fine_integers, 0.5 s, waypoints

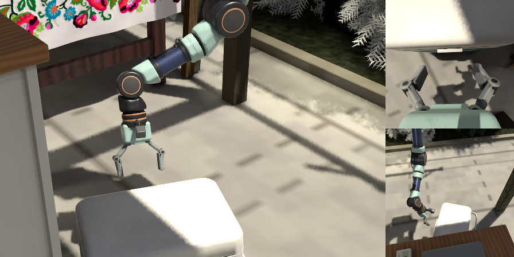R 386 -14 344, 16 39 -91, 92 -39 0, 96. Base. Camera 1118 1077 1277, -55 -66 -52, -77 63 1
38616,-1396,34368,-23775,-15783,-5224,9599,0,0,0

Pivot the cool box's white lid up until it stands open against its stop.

39908,1386,29886,-24160,-15811,-5702,8562,-2,-6,0
